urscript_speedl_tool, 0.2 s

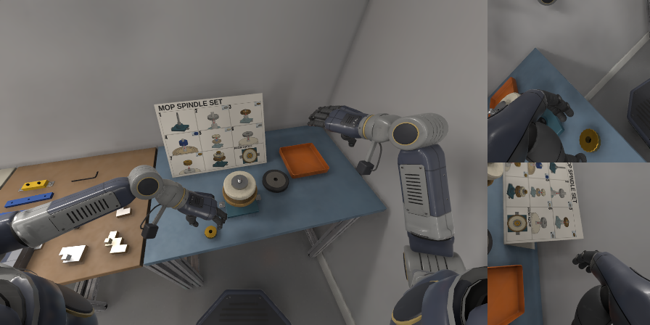R 276 375 451, 20 78 59, -82 -20 54, 96, tips 15 -23 117, 21 117 118, 4 118 118, -13 118 115, -28 114 95. L -113 553 229, 0 100 0, -100 0 0, 57, tips 15 -11 124, 24 -83 126, 7 -83 126, -10 -41 66, -21 -39 60. Base. Head 0 49. Camera 635, 0 75 66, 100 0 0

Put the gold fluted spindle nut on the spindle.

speedl(in_tool([0.000, 0.000, 0.000, 0.00, 0.00, 0.00]), a=5) # right
rq_move(0) # right
set_thumb([0.000, 0.000, 0.000]) # right
set_index([0.000, 0.000, 0.000]) # right
set_middle([0.000, 0.000, 0.000]) # right
set_ring([0.000, 0.000, 0.000]) # right
set_little([0.000, 0.000, 0.000]) # right
speedl(in_tool([0.002, -0.001, 0.097, 0.00, 0.00, 0.00]), a=5) # left
rq_move(103) # left
set_thumb([0.000, 0.000, 0.000]) # left
set_index([0.000, 0.000, 0.000]) # left
set_middle([0.000, 0.000, 0.000]) # left
set_ring([0.000, 0.000, 0.000]) # left
set_little([0.000, 0.000, 0.000]) # left
set_base([0.000, 0.000, 0.00])
set_head([0.00, 0.00])
